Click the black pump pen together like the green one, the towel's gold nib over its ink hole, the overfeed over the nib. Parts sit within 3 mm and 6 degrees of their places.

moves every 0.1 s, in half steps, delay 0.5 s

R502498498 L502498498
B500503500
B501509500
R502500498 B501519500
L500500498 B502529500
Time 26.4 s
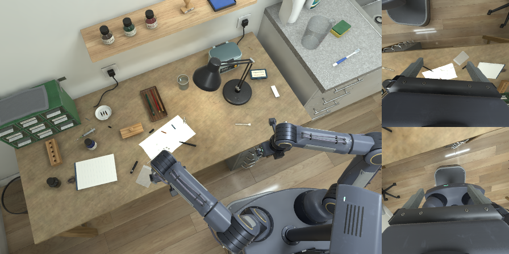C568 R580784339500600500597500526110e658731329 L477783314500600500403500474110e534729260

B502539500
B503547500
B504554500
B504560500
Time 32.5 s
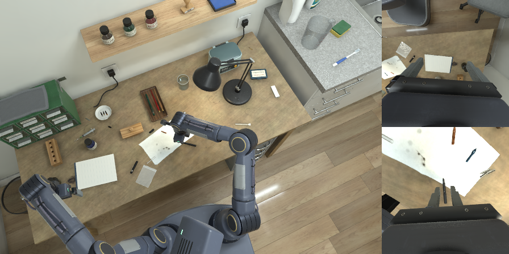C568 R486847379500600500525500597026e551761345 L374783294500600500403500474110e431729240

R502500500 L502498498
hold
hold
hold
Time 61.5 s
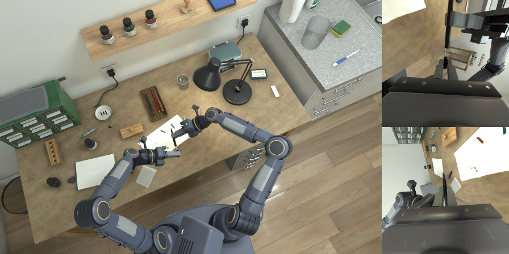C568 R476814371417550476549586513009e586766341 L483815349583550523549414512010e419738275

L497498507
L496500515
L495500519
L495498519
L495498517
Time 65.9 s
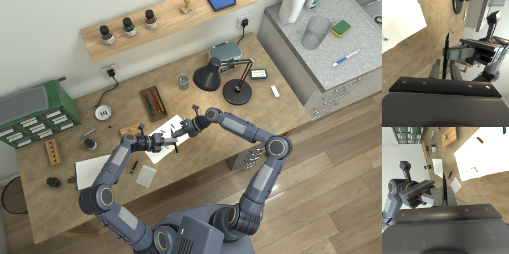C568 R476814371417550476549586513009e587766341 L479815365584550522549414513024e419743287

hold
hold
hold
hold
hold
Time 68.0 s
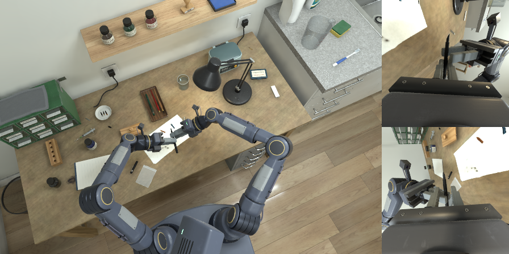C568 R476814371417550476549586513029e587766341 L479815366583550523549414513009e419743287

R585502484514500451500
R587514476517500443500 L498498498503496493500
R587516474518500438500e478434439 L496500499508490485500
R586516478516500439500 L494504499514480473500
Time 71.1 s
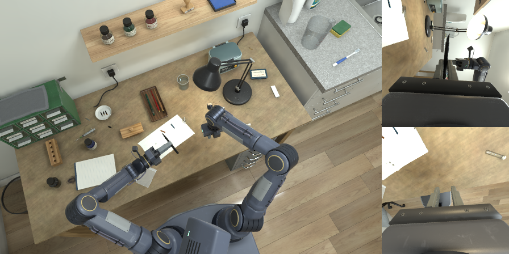C568 R524819374500600500595500533029e581741323 L475816363578500562500400500009e403760279

B477437581
B477437580
B478437580
B479440576
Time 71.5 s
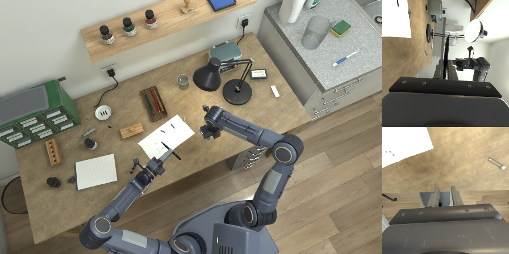C568 R523819373500600500587500549029e588741333 L476816354566500575500400500009e420760258

B480444572
B481450566
B484458556
B486464547
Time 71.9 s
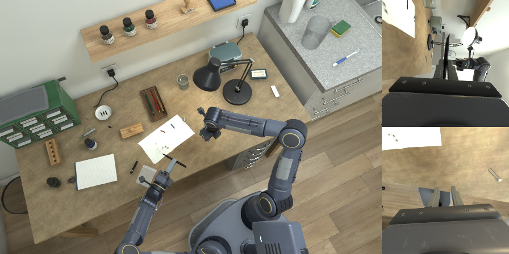C568 R521819371500600500574500568029e594741348 L480816342547500588500400500009e448760236

B489471537
B492480525
B495489514
B497496507
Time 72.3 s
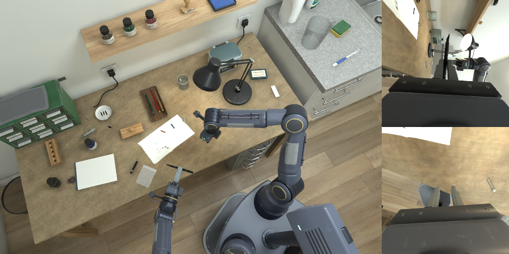C568 R521819371500600499558501582029e596741362 L487816333527500596500400500009e477760222

B494495509
B487490518
B480483529
B473477539
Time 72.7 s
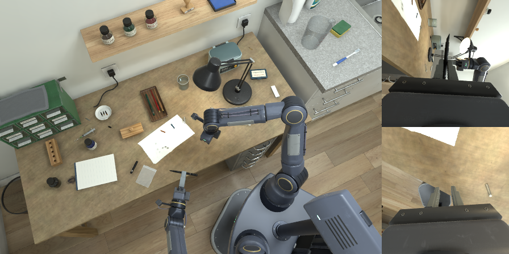C568 R520819370500600499548501588029e596741370 L491816329516500599500400500009e493760218

B468471547
B463466555
B458461563
B454457570
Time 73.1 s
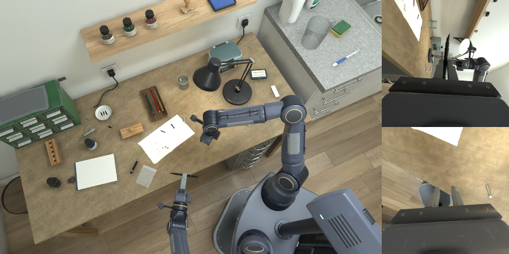C568 R520819368500600500545500589029e596741371 L492817326513500599500400500009e499760215

B453456573
B449452579
B448451579
B447450580
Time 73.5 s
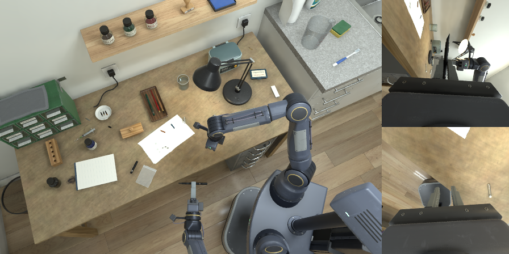C568 R525819361500600500533500594029e600741374 L503816315500500600500400500009e524760207

L500500502 B447449582
B449451580
B451453576
B453457571
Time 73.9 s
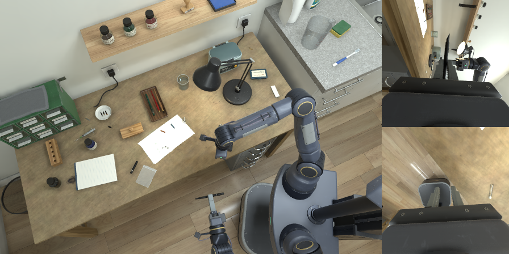C568 R534819351500600500512500599029e604741379 L522816301479500598500400500009e566760200

B456460566
B462465558
B466469551
B472475543
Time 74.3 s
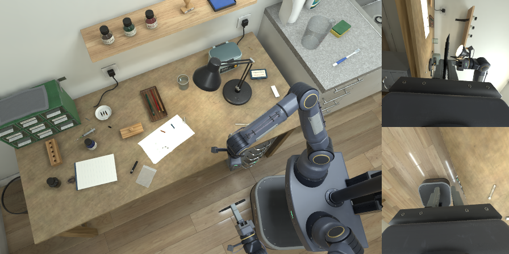C568 R546819342500600500489500599029e608741387 L546816292456500590500400500009e612760203

B477480534
B484486523
B491492513
hold
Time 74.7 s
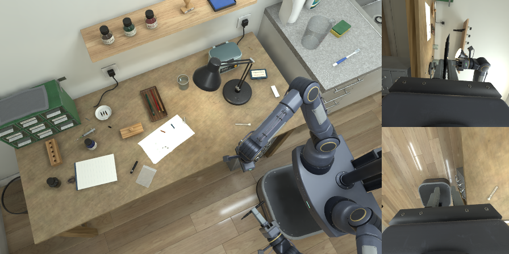C568 R558819338500600500470500595029e609741393 L567816288440500580500400500009e649760214

hold
hold
hold
hold
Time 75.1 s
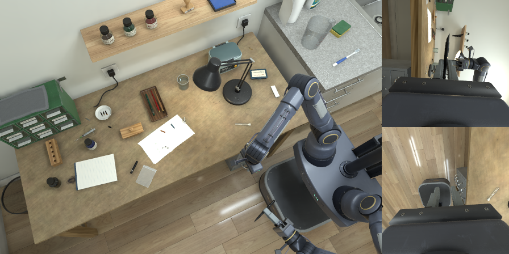C568 R564819336500600500460501592029e610741396 L578816288432500573500400500009e668760223

hold
hold
R511500529500504502471
R522502559502508502500
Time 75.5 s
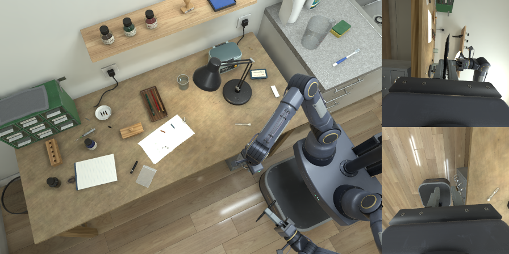C568 R564819336500600500459500591029e610741397 L579816287431500573500400500009e669760223

R533502590504514501500
R538504607505518503500
R542506619505520503500
R544506623507522505500
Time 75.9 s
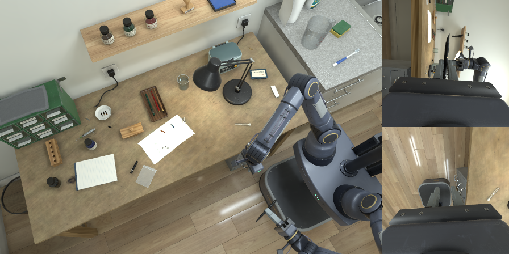C568 R564819336500600500459500591029e610741397 L579816288431500573500400500009e669760223

R544506623507524505500
R542506621507524505500
R542506623507524505500
R544506621507526505500
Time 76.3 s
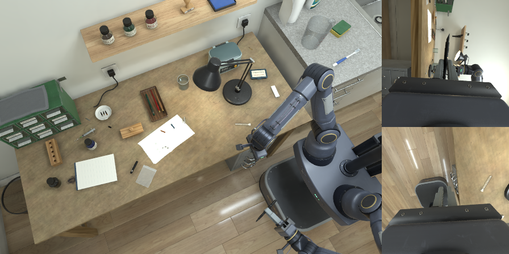C568 R571820356498600502469497595002e623735404 L579816288431500573500400500009e669760223

R546508618507526507500
R546510620507528507500
R546510622507528507500
R546512620508528509500
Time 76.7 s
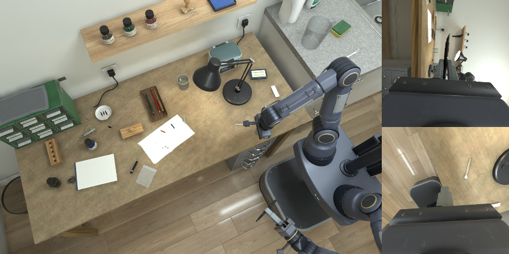C568 R580822382495600507486492599000e645729406 L579816288431500573500400500009e669760223

R546514622508530509500
R548514622508530509500
R544514621508528511500
R542514621508528511500
